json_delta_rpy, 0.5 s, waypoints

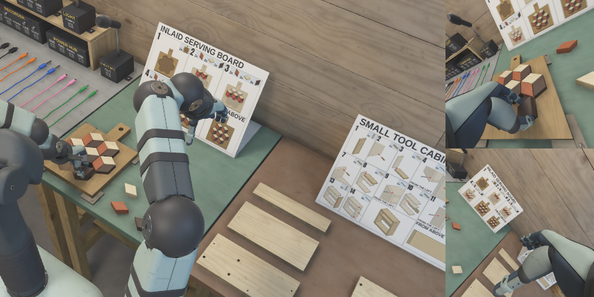R 504 -62 415, 0 0 -100, 100 0 0, 81, tips 13 -10 103, 18 89 104, 3 90 105, -11 90 102. L 461 297 50, 2 -27 -96, -87 -48 12, 15, tips 13 -20 104, 13 -58 105, 6 -38 53, -9 -36 47. Base. Camera -133 -423 1145, 61 29 -73, 53 -84 10

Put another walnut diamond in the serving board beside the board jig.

{"right": {"position": {"x": 0.0, "y": -0.1, "z": 0.0}}, "left": {"position": {"x": 0.3, "y": -0.5, "z": -11.4}, "grip": 0.00, "thumb": {"thumb_x": 1.0, "thumb_y": -14.4, "thumb_z": -3.7}, "index": {"index_x": 1.8, "index_y": 13.5, "index_z": -3.8}, "middle": {"middle_x": 0.0, "middle_y": 0.5, "middle_z": 0.7}, "ring": {"ring_x": 0.0, "ring_y": 0.3, "ring_z": 0.7}}, "base": {"forward": -0.1, "left": 0.0, "turn_left": 0.0}}
